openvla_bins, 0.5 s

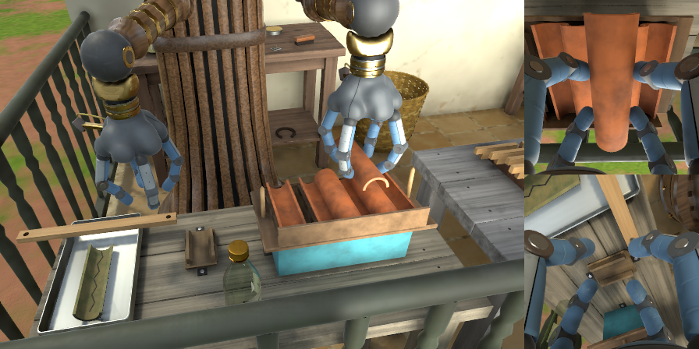R -239 33 795, 5 80 59, 88 -32 36, 62, tips 0 -40 179, 40 0 179, 0 41 179, -40 0 179. L 195 -29 775, 6 84 54, 58 -47 67, 68, tips 0 44 178, 44 0 178, 0 -44 178, -44 0 178. Camera 655, -3 -80 -60

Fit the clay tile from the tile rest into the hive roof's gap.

47 148 149 128 68 87 76 128 128 128 127 128 128 128 127 128 129 128 128 48 154 133 129 128 126 69 128 128 128 128 128 128 128 128 128 128 128 128
